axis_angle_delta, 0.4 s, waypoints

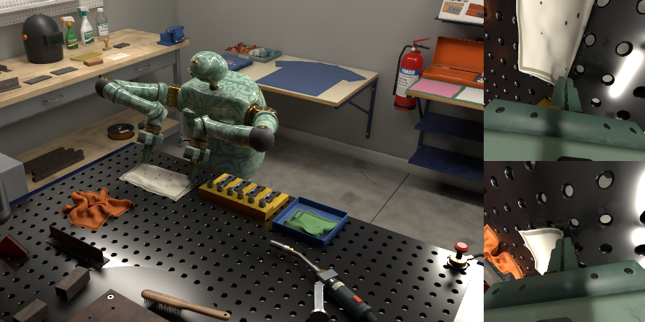R 446 -139 34, 41 0 -91, -91 0 -41, 2. L 447 108 33, 41 -1 -91, -91 0 -41, 2. Base. Camera 1786 1235 1026, -74 -49 -47, -56 83 1

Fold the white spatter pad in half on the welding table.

right position: -1.2 0.0 -1.1; gripper: 0.0
left position: -1.3 0.0 -1.2; rotation: 0.51 0.39 -0.77 0.1; gripper: 0.0
base: 0.0 0.0 0.0
